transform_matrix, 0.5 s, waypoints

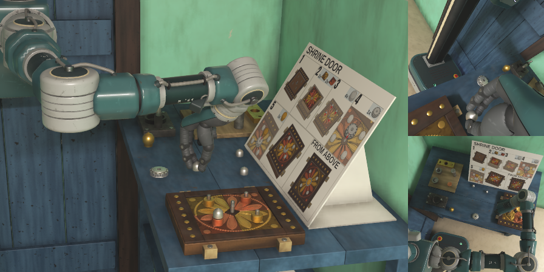R 374 -380 93, -1 0 -100, -47 88 1, 10, tips 15 33 124, 24 57 126, 6 58 125, -10 42 56, -22 41 51. Base. Camera 45 -1595 653, 25 89 -37, 97 -26 3
matrix: -0.883 -0.470 -0.009 0.374 -0.470 0.883 0.003 -0.380 0.007 0.007 -1.000 0.093; gripper: 0.010; thumb: 0.015 0.033 0.124; index: 0.024 0.057 0.126; middle: 0.006 0.058 0.125; ring: -0.010 0.042 0.056; little: -0.022 0.041 0.051
base: 0.000 0.000 0.000

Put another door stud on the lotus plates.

matrix: -0.943 -0.334 -0.009 0.386 -0.334 0.943 -0.002 -0.436 0.009 0.001 -1.000 0.084; gripper: 0.000; thumb: 0.016 0.048 0.120; index: 0.022 0.049 0.123; middle: 0.005 0.052 0.122; ring: -0.010 0.042 0.057; little: -0.021 0.041 0.051
